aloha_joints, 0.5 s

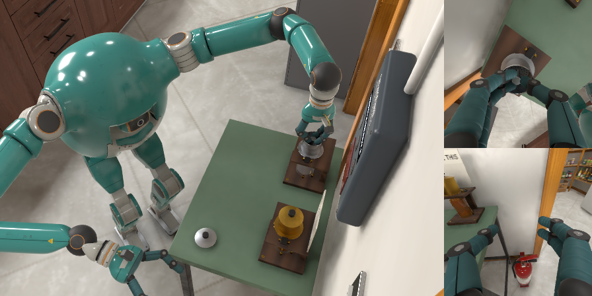R joints 71 84 -44 118 27 -24 152, 645 -196 121, 83 49 -28, 51 -86 -1, 66, tips 0 -42 146, 12 41 146, -12 41 147. L joints 135 84 -89 84 -74 98 -88, 559 358 174, 2 3 -100, -47 -88 -3, 4, tips 0 12 145, 12 -10 146, -12 -10 146. Torso joints 342. Base. Camera 1004 -321 1098, -49 38 -78, 61 79 0
[2.348, 1.459, -1.559, 1.467, -1.287, 1.716, -1.543, 0.03, 0.000, 0.012, 0.145, 0.012, -0.010, 0.146, -0.012, -0.010, 0.146, 1.240, 1.474, -0.771, 2.056, 0.477, -0.415, 2.645, 0.53, 0.000, -0.042, 0.146, 0.012, 0.041, 0.146, -0.012, 0.041, 0.147, 0.342, 0.000, 0.000, 0.000]

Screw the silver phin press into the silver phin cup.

[2.277, 1.482, -1.469, 1.475, -1.294, 1.716, -2.612, 0.05, 0.000, 0.013, 0.145, 0.012, -0.011, 0.146, -0.012, -0.011, 0.146, 1.239, 1.472, -0.772, 2.055, 0.475, -0.415, 2.645, 0.53, 0.000, -0.042, 0.146, 0.012, 0.041, 0.147, -0.012, 0.041, 0.147, 0.342, 0.000, 0.000, 0.000]
